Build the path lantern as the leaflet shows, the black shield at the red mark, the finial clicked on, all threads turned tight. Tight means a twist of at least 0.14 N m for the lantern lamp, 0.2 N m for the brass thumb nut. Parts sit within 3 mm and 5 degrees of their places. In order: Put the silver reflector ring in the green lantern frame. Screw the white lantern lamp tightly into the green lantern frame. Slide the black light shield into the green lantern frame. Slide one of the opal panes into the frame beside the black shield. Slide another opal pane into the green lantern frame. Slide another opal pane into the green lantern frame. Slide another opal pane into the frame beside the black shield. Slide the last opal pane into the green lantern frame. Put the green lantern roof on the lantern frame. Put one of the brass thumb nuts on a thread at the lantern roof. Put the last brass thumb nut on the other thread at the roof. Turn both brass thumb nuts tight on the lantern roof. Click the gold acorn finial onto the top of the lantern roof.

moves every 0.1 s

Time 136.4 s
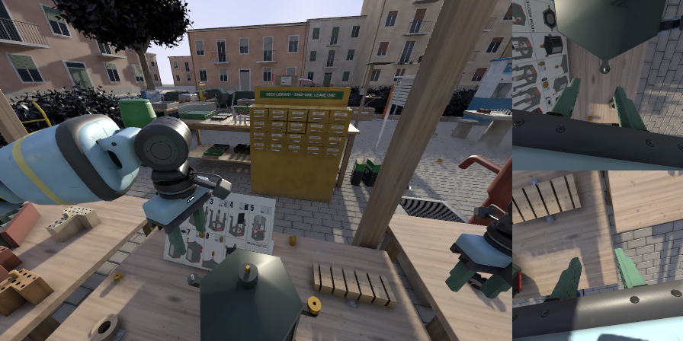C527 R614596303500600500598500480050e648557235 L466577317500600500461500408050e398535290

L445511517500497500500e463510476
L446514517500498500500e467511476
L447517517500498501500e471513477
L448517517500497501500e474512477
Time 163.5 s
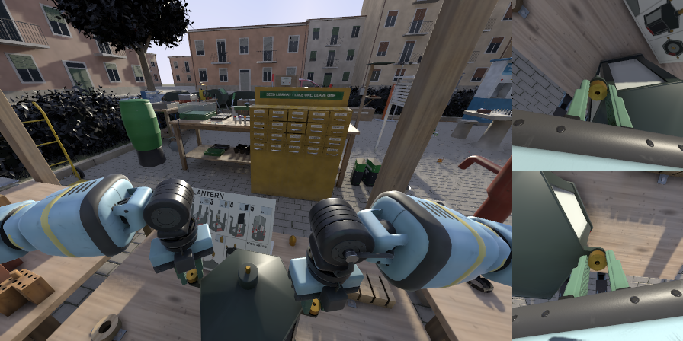C527 R533602297500600500600500504025e609557288 L466604312500600500595500531025e393552288

R500501500500557500500e501499500 L500500501501556500500
R500501500500557500500 L500500501501556500500
R500501500500556500500 L500500501500557500500
R500501500500548500500 L500500501500549500500
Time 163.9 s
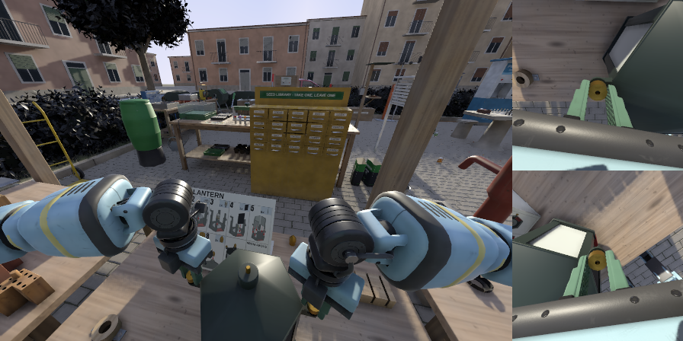C527 R533602297500600500568500427025e609557288 L466604312500600500586500449025e393552288

R501500500500509500500 L500500501500509500500e500498500
R501500500500467500508 L500500501500467500508
R501500500500447500500e501497500 L500500501500447500500
R500500500500443500500 L500500500500443500500
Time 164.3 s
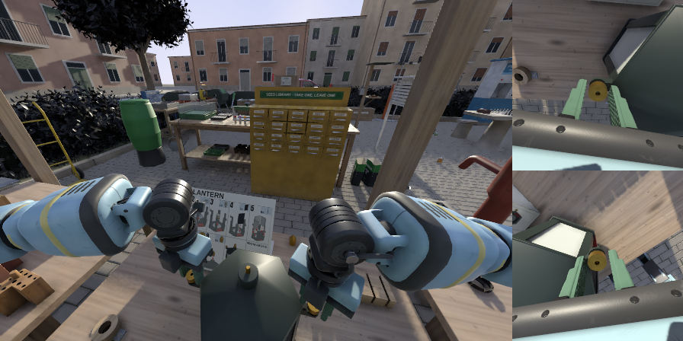C527 R533602296500600500585500448033e609556288 L466603312500600500596500473033e393551288

R500500500500443500500 L500500500500443500500e500498500
R499500500500444500500 L500500500500443500500
R500500500500444500500 L500501500500443500500
R500500500500443500500 L500501500500443500500e500499500
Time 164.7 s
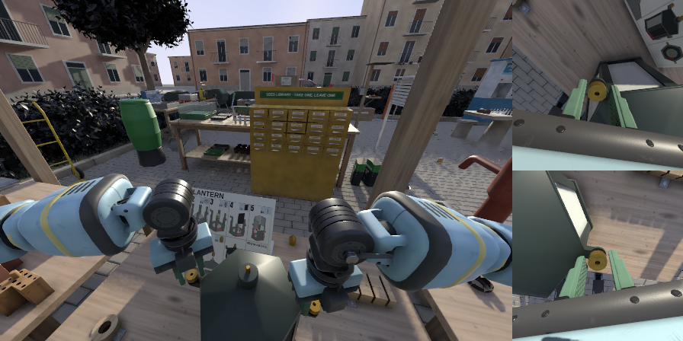C527 R533602296500600500595500530033e609556288 L466604312500600500583500555033e393551288

R500500501500443500500 L500500499500444500500
R500500500500444500500 L500499499500444500500
R500500500500444500500 L500500500500444500500
R500500500500443500500 L500500500500443500500e499498500
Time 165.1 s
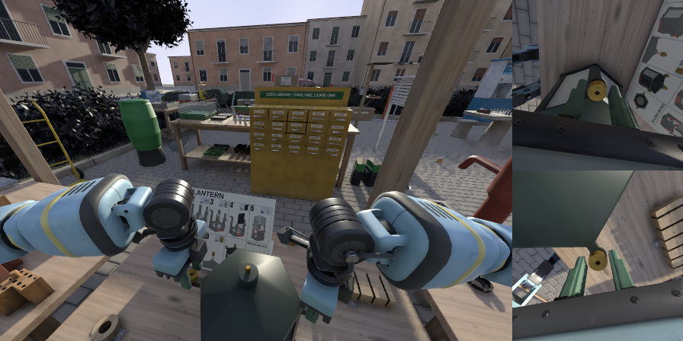C527 R533602296500600500540500592033e609557288 L466604312500600500513500599033e393552288

R500500500500443500500 L500501500500443500500
R500500500500444500500e501497500 L500500500500444500500
R500500500500444500500 L500499500500444499500
R500500500500443500500 L500500500500443499500
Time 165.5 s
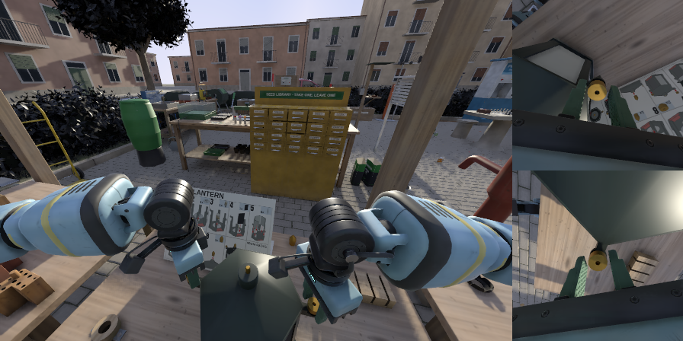C527 R533602296500600500457500590033e609556288 L466603312500600500434500575033e393551288

R500500500500443500500 L500501500500443500500e500498500
R500500500500444500500 L500500500500444500500
R500500500500444499500 L500499500500444500500
R500500500500443499500 L500500500500443500500
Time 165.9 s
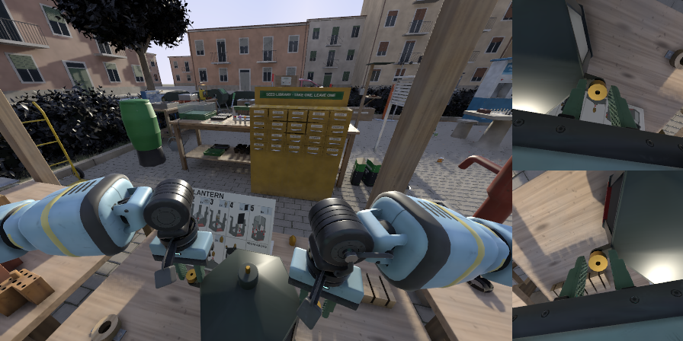C527 R533602296500600500404500526033e609557288 L466604312500600500400500499033e393551288

R500500500500443500500 L500500500500443500500e499498500
R500500500500444500500 L500500500500444500500
R500500500500444500500e500497500 L500500500500444500500
R500500500500443500500 L500500500501443499500
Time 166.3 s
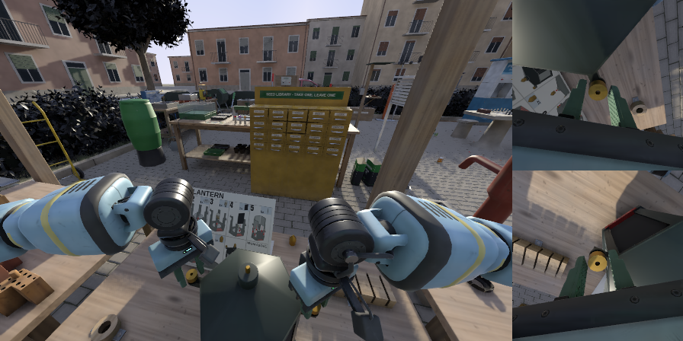C527 R533602296500600500417500445033e609556288 L466603312500600499435499424033e393551288

R500500500500445500500 L500500500501445499500
R500500500500463500500 L500500500500463500500
R500500500500485499500 L500500500499485500500
Le500497500
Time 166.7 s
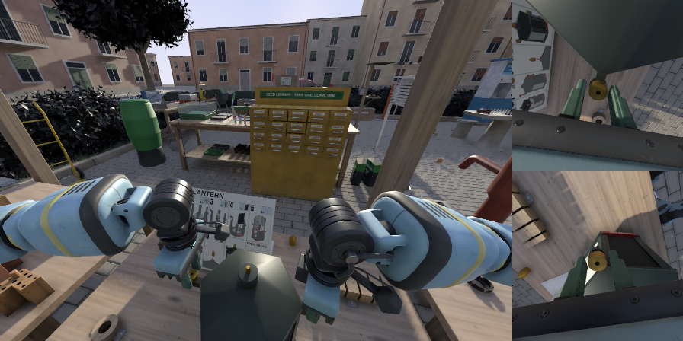C527 R533602296500600500458500409033e609556288 L466604312500600500485500401033e393551288

R500500500500500500500 L500500500500500500500
L500500500
R500500500500502500489 L500500500501502500489
R500500500500520500500 L500500500500520500500
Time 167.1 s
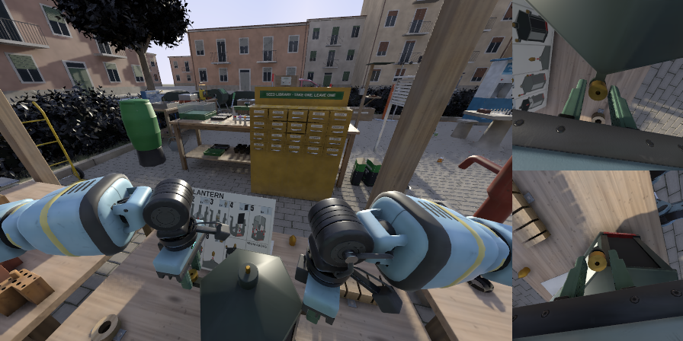C527 R533602296500600500458501409027e609556288 L466604312500600500484500401033e393551288

R500500500500542500500 L500500500500542500500
R500500500500553500500e501498500 L500500501500553500500e501499501
R500500500500556500500 L500500501500556500500
R500500500500557500500 L500500500500557500500
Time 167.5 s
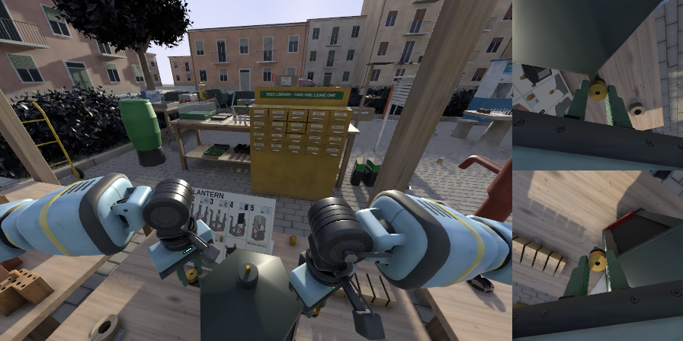C527 R533602296501600500408501460025e609556288 L466603312500600500423500437025e393551288

R500500500500557500500 L500500500500557500500e501499500
R500500500500557500500 L500500500500557501500
R500500500500557500500 L500500500500556501500
R500500500500556500500e501498500 L500500500500556500500e500500500
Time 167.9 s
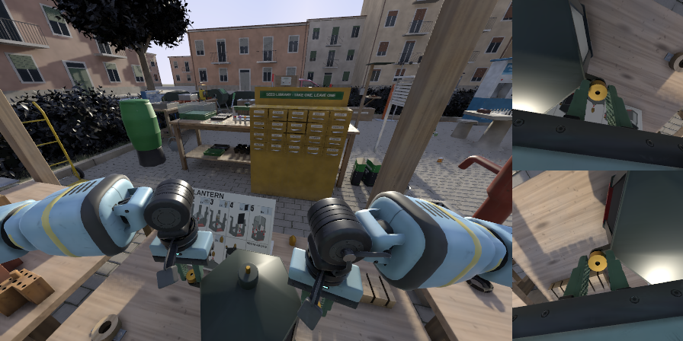C527 R533602297500600499410501544025e609557288 L466604312500600500401500517025e393551288

R500500500501556500500 L500500500500557500500
R500500500501557500500 L500500500500557500500
R500500500500557500500 L500500500500556500500e500499500
R500500500500556500500 L499500501500556501500
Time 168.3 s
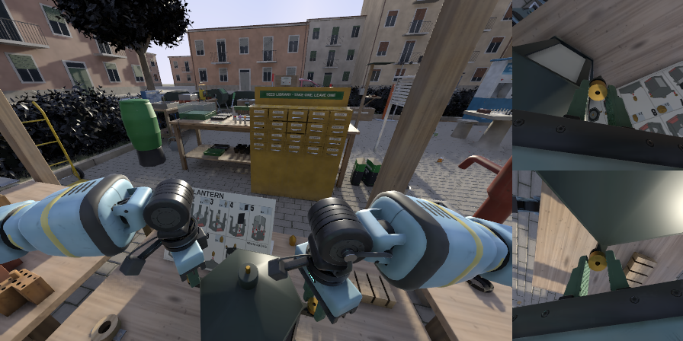C527 R533602296500600499474501597025e609557288 L467604312500600500448500586025e393551288

R500500500500556500500e501498500 L499500501500557501500
R500500500500557500500 L499500501500557500500
R500500500500557500500 L499500501500557500500e498498499
R500500500501557500500 L499500501501556500500
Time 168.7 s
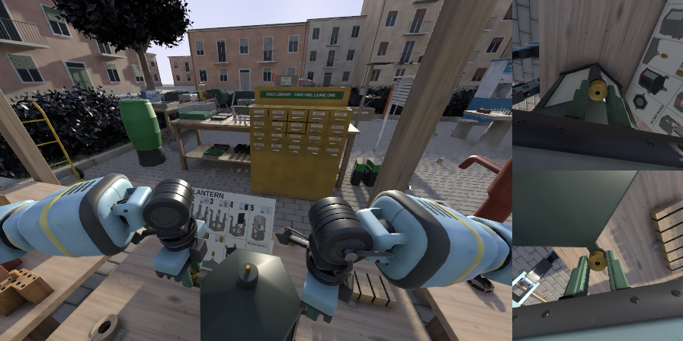C527 R533602296500600499556501583025e609556288 L467604312500600500531500595025e393551288

R500500499501556500500 L499500501501556500500
R500500499500556500500e501499500 L500500501501557500500e500499500
R500500499500557500500 L500500501501557501500
R500500499500557500500 L500500501501556500500
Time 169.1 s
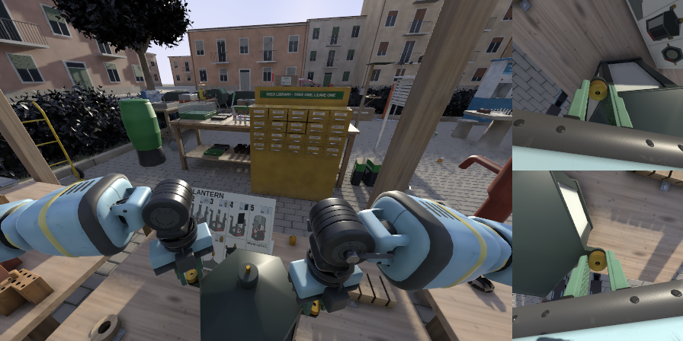C527 R533602296500600501599500512025e609556288 L467603312500600500592500539025e393551288

R500500499500556500500 L500500501500556500500
R500500499499556500500e500498500 L500500501500556500500e500498500
R500500499500557501500 L500500501500557500500
R500500500500556501500 L500500501500556500500
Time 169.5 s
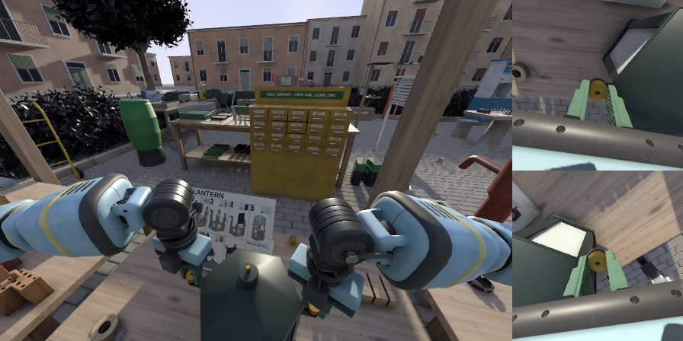C527 R533602296500600501574501433025e609556288 L466604312500600500590500456025e393551288

R500500500500527500500 L500500501501527500500
R500500500500481500500 L500500501501481500500e500498500
R500500500500452500510 L500500501500452500510
R500500499500444500508 L500500501500444500508
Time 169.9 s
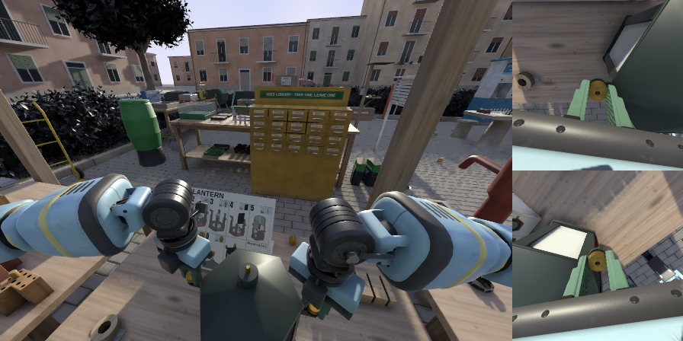C527 R533602296500600501581501441026e609557288 L466604312500600500594500465030e393551288

R500500499500444499500e500497500 L500500500500444500500e500499500
R500500500500444499500 L500501499500444500500
R500500501500444500500 L500500500500443500500
R500501500499443500500 L500500500500443500500e499499500
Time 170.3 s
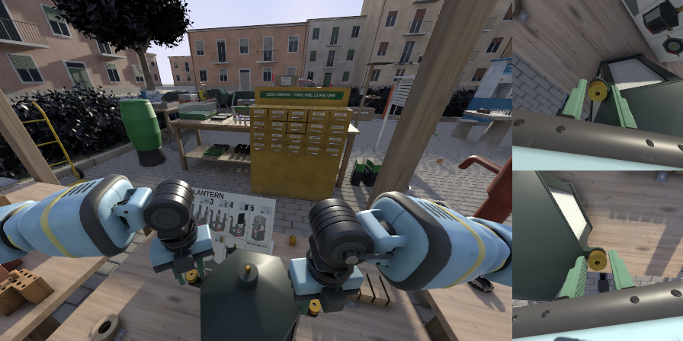C527 R533602296500600500598500522033e609557288 L466604312500600500588500548033e393552288

R500500500500443500500 L500500500500444500500
R500500500500443500500 L500500500500444500500
R500500500500444500500 L500500500500443500500e500499500
R500500500500444500500 L500500500500443500500
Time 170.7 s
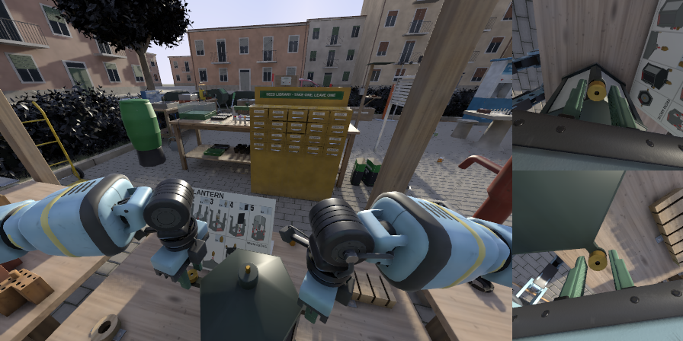C527 R533602296500600500547500588033e609557288 L466604312500600500521500598033e393551288

R500500500500443500500 L500500500500444500500
R500500500500443500500e500497500 L500500500500444499500e500499500
R500500500500444500500 L500500500500443500500
R500500500500444500500 L500500500500443500500
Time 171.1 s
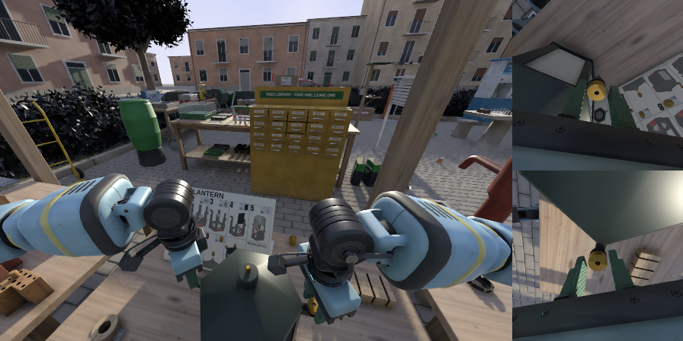C527 R533602296500600500464500593033e609556288 L466604312500600500440500580033e393551288

R500500500499444500500 L500500500500444500500
R500500500500443500500 L500500500500444500500e500498500
R500500500500443500500 L500500500500444500500
R500500500500444500500 L500500500501443500500
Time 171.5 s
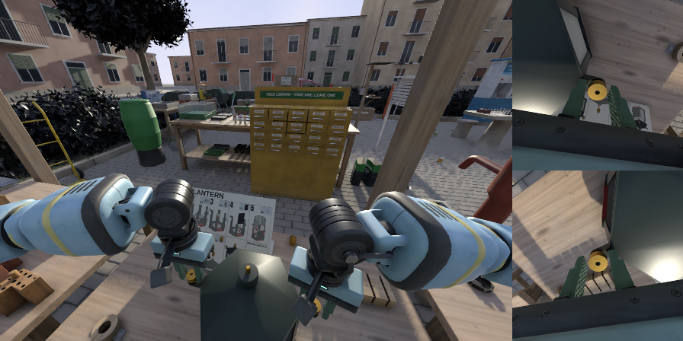C527 R533602296500600500406500534033e609557288 L466604312500600499400500508033e393551288

R500500500500444500500 L500500500501443500500
R500500500500443499500e499497501 L500500500500443499500e499498499
R500500500500443499500 L500500500500444499500
R500500500500443500500 L500500500500444500500
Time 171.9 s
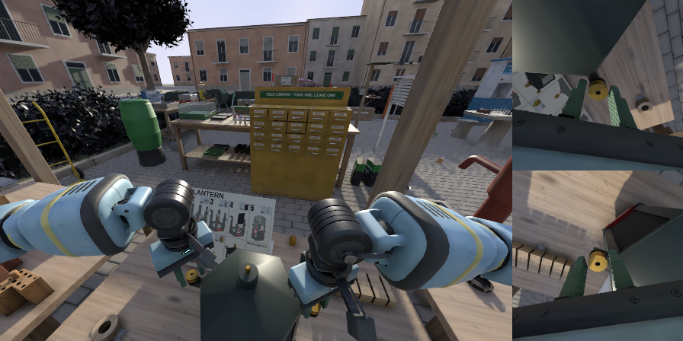C527 R533602296501600500413501451033e609556288 L466604312500600500429500430033e393551288

R500500500500444500500 L500500500500444500500
R500500501500455500500 L500500500500454500500e500498500
R500500500500477500500 L500500499500476500500
R500500500500493500500
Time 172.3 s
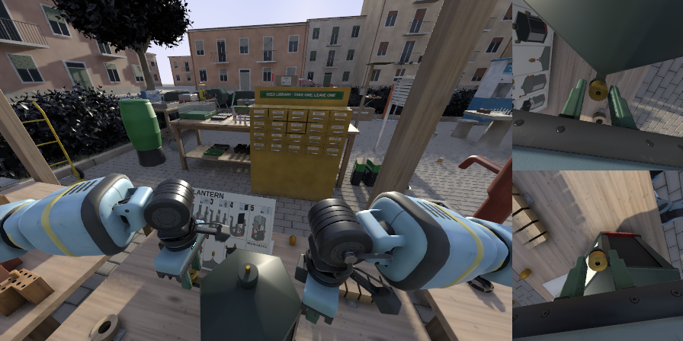C527 R533602296500600500458500409033e609557288 L466604312500600500484499401033e393551288

L500500500
hold
R500500500500511500485 L500500501500511500485
R500500500500532500500e500497500 L500500500500532500500
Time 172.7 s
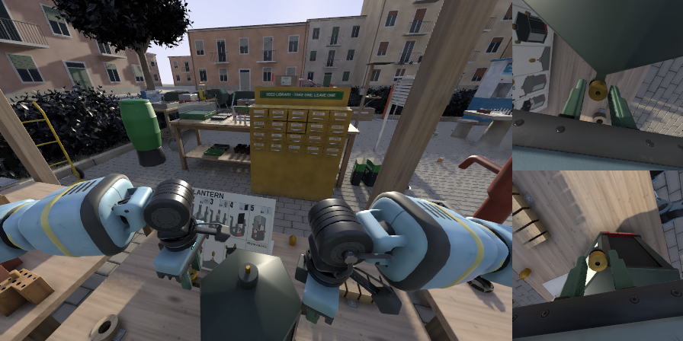C527 R533602296500600500453500412026e609557288 L466604312500600500479500402033e393551288

R500500500500548500500 L500500500500548500500
R500500500500553500500 L500500501500553500500
R500500500500553500500 L500500501500554500500e499499500
R500500500500554500492e501499500 L500500501500554500492
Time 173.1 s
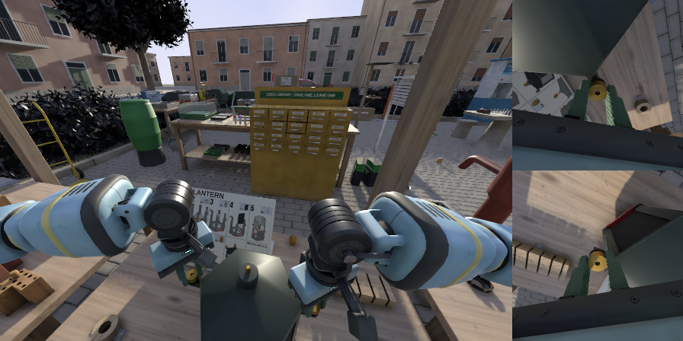C527 R533602297500600500405500468024e609557288 L466604312500600500417500444024e393551288

R500500500500554500500 L500500501500554500500
R500500500500554500500 L500500501500554500500
R500500500500554500500 L500500501500554501500
R500500500500554500500e501498500 L500500501500554501500e500498500
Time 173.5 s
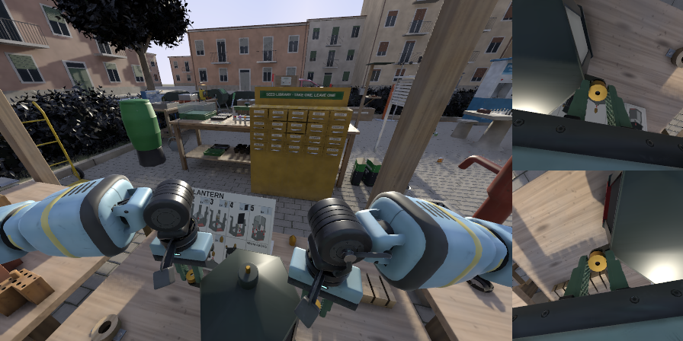C527 R533602297500600499412501547024e609557288 L466604312500600500403500522024e393552288

R500500500500554500500 L500500501500555501500
R500500500500553500500 L500500501500554501500
R500500500500553500500 L500500501500554500500
R500500500501554500500 L500500501500554500500e500498500
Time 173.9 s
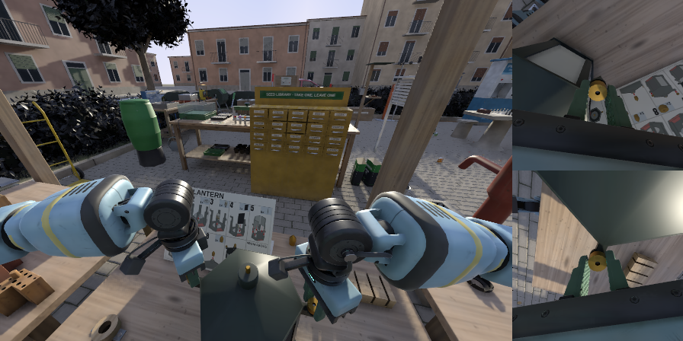C527 R533602297500600499474501596024e609557288 L467604312500600500450500587024e393552288

R500500500501554500500 L500500501500555500500
R500500500500554500500e501497500 L500500501501554500500
R500500500500554500500 L500500501501554500500
R500500500500554500500 L500500501501554500500e500498500
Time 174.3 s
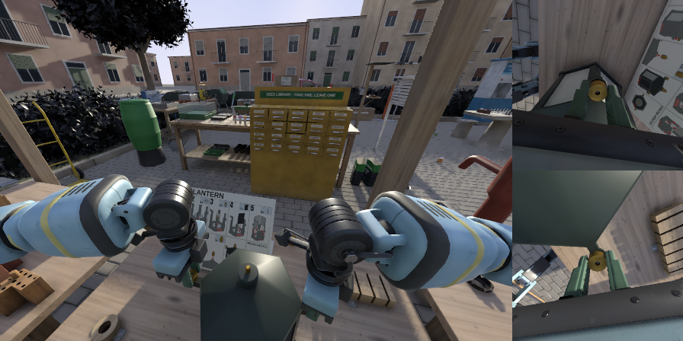C527 R533602297500600500552500585024e609556288 L467604312500600500529500596024e393552288

R500500500500554500500 L500500501501554500500
R500500500500553500500 L500500501501554500500
R500500500500553500500e500498500 L500500501501555500500e500499500
R500500500500554500500 L500501501501555500500
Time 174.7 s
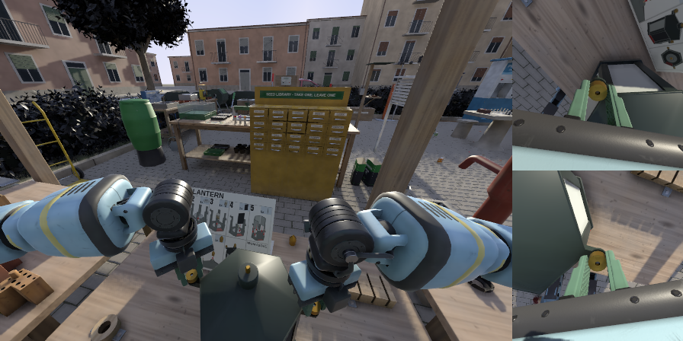C527 R533602296500600500598500521024e609557288 L466604312500600500590500543024e393551288

R500500500500554500500 L500501501501554500500
R500500500500554500500 L500501501501554500500e501499500
R500500500500554500500 L500501501500554500500
R500500500500554500500 L500501501500554500500
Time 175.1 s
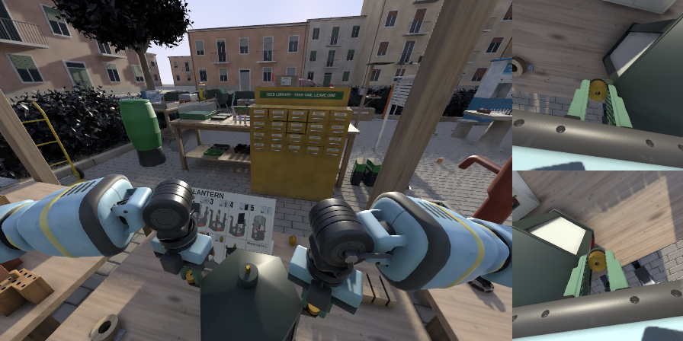C527 R533602297500600500582500443024e609557288 L466604312500600500593500464024e393551288

R500500500500554500500e500498500 L500501501500554500500
R500500500500554500500 L500501501501554500500
R500500500500544500500 L500501501501545500500e500498500
R500500500500482500500 L499500500499482500500
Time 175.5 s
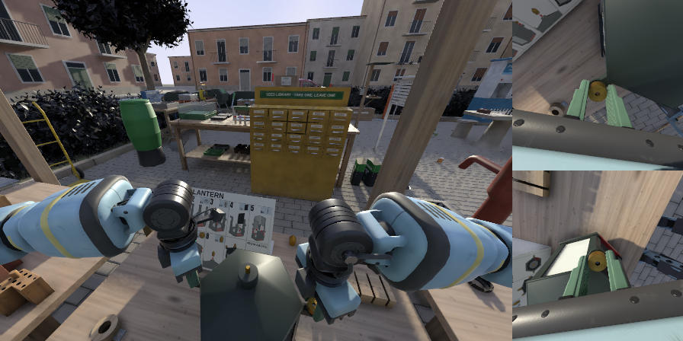C527 R533602297500600500522500402025e609557288 L467604312501600500544500410025e393551288

L499500500
hold
hold
hold
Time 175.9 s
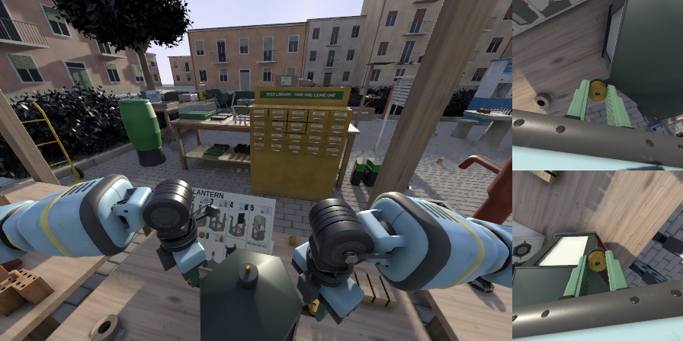C527 R533602296500600500549500413024e609557288 L467604312501600499568499427024e393551288

R500500500500475500510 L500500500500475500510
R500500500500452500509 L500500500500451500509
R500500500500444500500 L500500500500443500500
R500500500500443500500e500497500 L500501501500443500500e500499500
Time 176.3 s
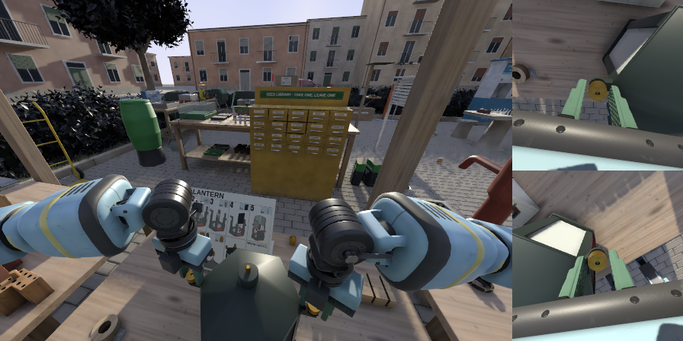C527 R533602296500600500588500453033e609558288 L467604312501600500597499475033e393552288

R500500500500443500500 L500500500500443500500
R500500500500443500500 L500500500500443500500
R500500500500443500500 L500501500500444500500e500499500
R500500500500444500484 L500500500500444500484
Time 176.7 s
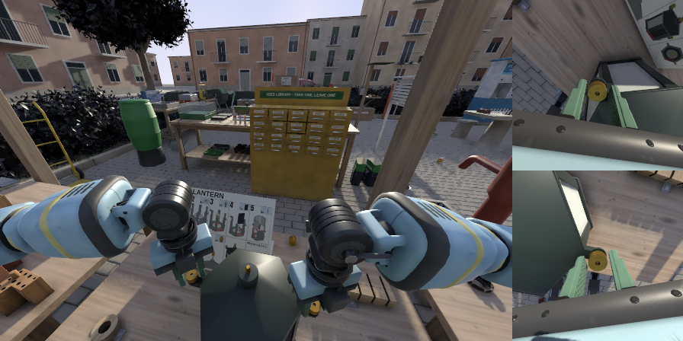C527 R533602296500600500593500536033e609557288 L466604312501600500582499557033e393552288

R500500500500473500500 L500499500500472500500
R500500500500517500500 L500500500500517500500
R500500500500545500500e500498500 L500500501500546500500
R500500500500555500500 L500500500500555500500
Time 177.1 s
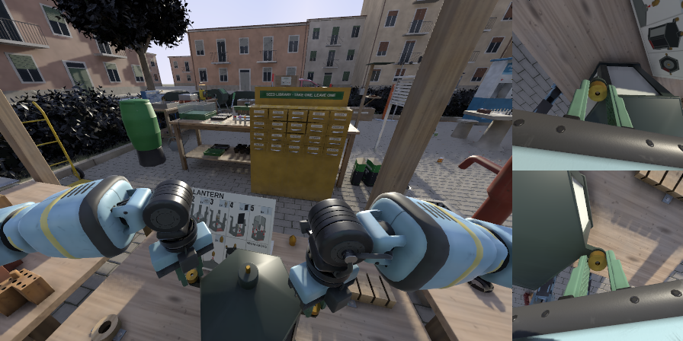C527 R533602297500600500596500530026e609557288 L466604312500600500586500551026e393552288

R500500500500556500500 L501500500500556500500e499498500
R500500500500555500500 L500500500500555500500
R500500500500541500500 L500500500500541500500
R500500501500520500500 L500500500500520500500
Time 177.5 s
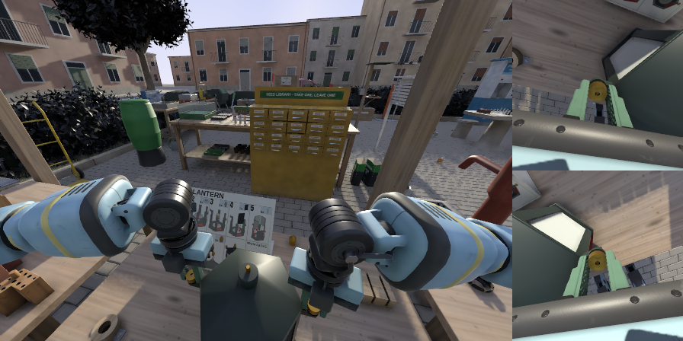C527 R533602296500600500590500457025e609558288 L466604312501600500598499479025e393552288

L500500500500505500490
hold
hold
hold
R500500500500517500490e500497500 L500500500500517500500
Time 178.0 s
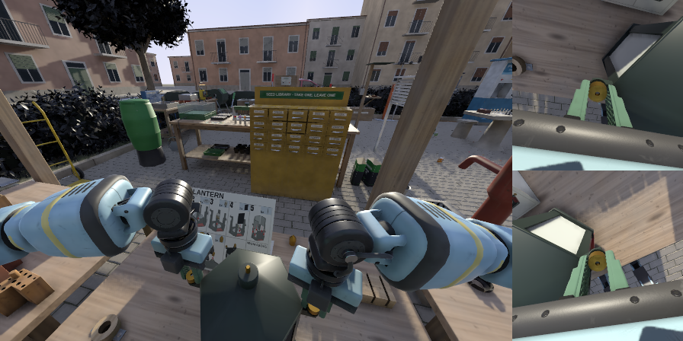C527 R533602297500600500587500450025e609558288 L467604312501600500596499472024e393552288

R500500500500534500500 L500500500500534500500
R500500500500541500500 L500500499500541500500
R500500500500542500500 L499500499500542500500e500498500
R500500500500542500500 L500500500500542500500
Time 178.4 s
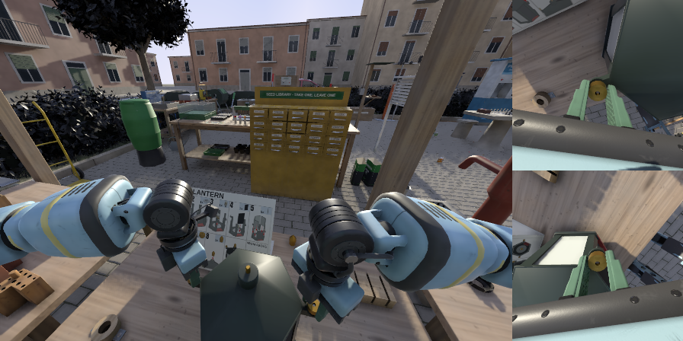C527 R533602296500600500544500410025e609557288 L466604312500600499563499423025e393552288

R500500500500539500500 L500500500500538500500
R500500500500525500500e500497500 L500500500500524500500
R500500500500510500500 L500500500500510500500
hold
